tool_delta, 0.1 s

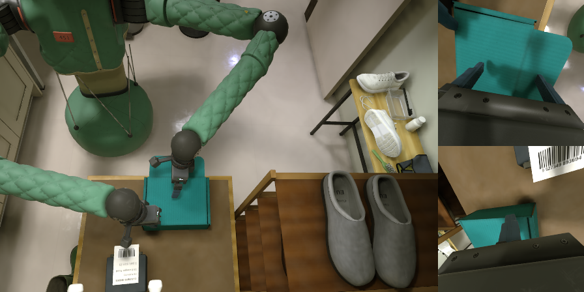R -69 1013 183, 34 94 -6, -94 34 -4, 0. L -8 992 333, -13 98 -17, -5 17 98, 110. Base. Camera 1133, 13 90 42, 99 -14 0

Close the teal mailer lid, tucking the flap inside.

R500500503500500500500 L499500501500500501499 B500500500
